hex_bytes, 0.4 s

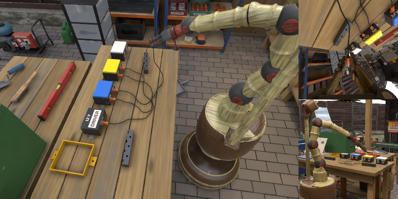R 10 686 959, -63 65 44, -74 -32 -60, 14. Base. Camera 1776, -2 80 60, 100 2 0

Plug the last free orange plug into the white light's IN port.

66C871AB480480E466FFF800800800
